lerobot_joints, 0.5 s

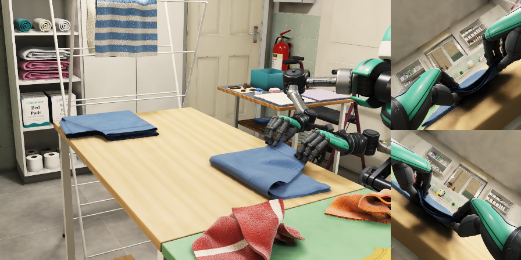R joints 103 55 -102 116 -20 -49 106, 670 -102 40, 76 20 -62, 59 17 79, 0, tips 15 39 124, 21 55 127, 2 53 126, -13 47 121, -27 49 109. L joints 75 39 -70 110 -19 -51 81, 679 25 42, 77 -20 -61, -59 15 -79, 0, tips 15 -38 125, 21 -54 127, 4 -52 126, -13 -47 121, -28 -49 110. Torso joints 105. Base. Camera 1565 903 478, -49 -82 -29, -86 50 3
{"right_j1.pos": 103.4, "right_j2.pos": 54.8, "right_j3.pos": -101.6, "right_j4.pos": 116.2, "right_j5.pos": -20.1, "right_j6.pos": -49.0, "right_j7.pos": 105.5, "right_grip.pos": 0, "right_thumb_x.pos": 15.3, "right_thumb_y.pos": 38.8, "right_thumb_z.pos": 124.3, "right_index_x.pos": 21.1, "right_index_y.pos": 54.5, "right_index_z.pos": 126.7, "right_middle_x.pos": 2.5, "right_middle_y.pos": 53.3, "right_middle_z.pos": 126.1, "right_ring_x.pos": -12.7, "right_ring_y.pos": 47.4, "right_ring_z.pos": 121.4, "right_little_x.pos": -27.2, "right_little_y.pos": 48.7, "right_little_z.pos": 109.5, "left_j1.pos": 75.0, "left_j2.pos": 38.7, "left_j3.pos": -69.8, "left_j4.pos": 110.2, "left_j5.pos": -19.4, "left_j6.pos": -51.0, "left_j7.pos": 81.5, "left_grip.pos": 0, "left_thumb_x.pos": 15.2, "left_thumb_y.pos": -38.3, "left_thumb_z.pos": 125.2, "left_index_x.pos": 21.1, "left_index_y.pos": -54.0, "left_index_z.pos": 126.6, "left_middle_x.pos": 3.6, "left_middle_y.pos": -52.0, "left_middle_z.pos": 125.9, "left_ring_x.pos": -12.7, "left_ring_y.pos": -47.1, "left_ring_z.pos": 121.4, "left_little_x.pos": -27.8, "left_little_y.pos": -49.5, "left_little_z.pos": 109.6, "t1.pos": 105.0, "forward.pos": 0.0, "left.pos": 0.0, "turn_left.pos": 0.0}

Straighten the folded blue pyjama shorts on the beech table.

{"right_j1.pos": 102.5, "right_j2.pos": 55.7, "right_j3.pos": -101.6, "right_j4.pos": 116.6, "right_j5.pos": -22.2, "right_j6.pos": -47.1, "right_j7.pos": 106.6, "right_grip.pos": 0, "right_thumb_x.pos": 20.1, "right_thumb_y.pos": 75.9, "right_thumb_z.pos": 104.4, "right_index_x.pos": 18.9, "right_index_y.pos": 29.5, "right_index_z.pos": 115.0, "right_middle_x.pos": 4.5, "right_middle_y.pos": 41.7, "right_middle_z.pos": 120.0, "right_ring_x.pos": -12.6, "right_ring_y.pos": 47.6, "right_ring_z.pos": 121.5, "right_little_x.pos": -27.1, "right_little_y.pos": 49.5, "right_little_z.pos": 109.5, "left_j1.pos": 73.6, "left_j2.pos": 39.0, "left_j3.pos": -69.7, "left_j4.pos": 112.0, "left_j5.pos": -20.6, "left_j6.pos": -53.4, "left_j7.pos": 81.7, "left_grip.pos": 0, "left_thumb_x.pos": 20.7, "left_thumb_y.pos": -79.0, "left_thumb_z.pos": 102.9, "left_index_x.pos": 18.9, "left_index_y.pos": -28.8, "left_index_z.pos": 114.3, "left_middle_x.pos": 5.0, "left_middle_y.pos": -40.7, "left_middle_z.pos": 119.8, "left_ring_x.pos": -12.5, "left_ring_y.pos": -47.5, "left_ring_z.pos": 121.9, "left_little_x.pos": -27.8, "left_little_y.pos": -50.3, "left_little_z.pos": 109.6, "t1.pos": 105.1, "forward.pos": 0.0, "left.pos": 0.0, "turn_left.pos": 0.0}
